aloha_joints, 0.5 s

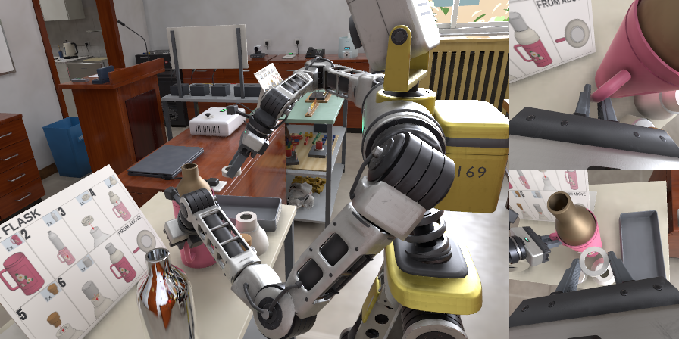R joints 96 53 -97 132 -122 72 72, 439 -146 1036, 56 13 -82, 22 -98 -1, 50. L joints 33 11 -38 92 -148 73 -3, 531 7 891, 44 -42 -79, -69 -72 0, 14. Torso joints 456. Base. Camera 126 748 1441, 25 -88 -40, -97 -25 -6
[0.579, 0.197, -0.671, 1.598, -2.585, 1.268, -0.045, 0.12, 1.679, 0.933, -1.702, 2.296, -2.129, 1.260, 1.255, 0.46, 0.456, 0.000, 0.000, 0.000]

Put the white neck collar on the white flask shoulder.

[0.580, 0.198, -0.672, 1.601, -2.589, 1.271, -0.043, 0.00, 1.425, 0.951, -1.873, 2.318, -2.555, 1.182, 1.451, 0.37, 0.455, 0.000, 0.000, 0.000]
